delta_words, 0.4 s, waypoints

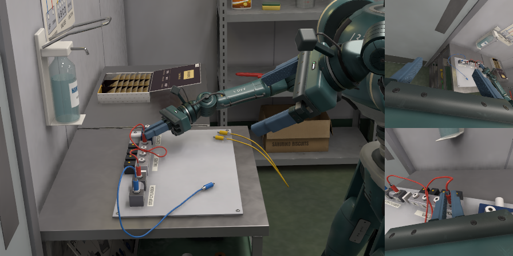R -153 722 1648, -86 26 -44, -46 0 89, 11. L 109 348 909, -75 53 40, 22 -37 90, 110. Base. Camera 795, -1 39 92, 100 3 0

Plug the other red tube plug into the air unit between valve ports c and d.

R right 0 tipaway 0 open 17 L right 0 B500500500
